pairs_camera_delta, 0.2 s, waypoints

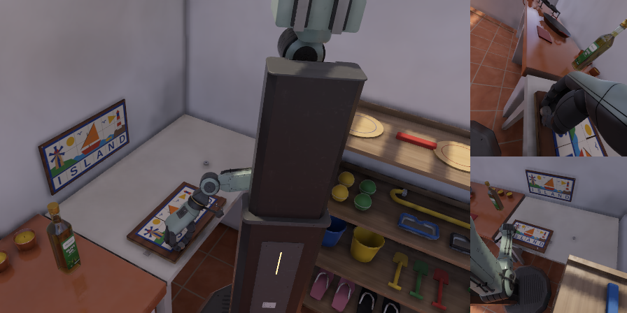R -200 322 1405, -7 80 59, -86 25 -45, 14, tips 14 37 147, 31 71 149, 7 70 150, -14 48 73. Base. Camera 1145, 8 -80 -59

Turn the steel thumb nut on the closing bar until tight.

position x=+1 y=+0 z=+0 rotation rx=-0.6 ry=+7.1 rz=+5.4 grip=-14 thumb thumb_x=+11 thumb_y=+35 thumb_z=-15 index index_x=-4 index_y=-15 index_z=-6 middle middle_x=+0 middle_y=-19 middle_z=-10 ring ring_x=+0 ring_y=+1 ring_z=-2 | base forward=+0 left=+0 turn_left=+0.0
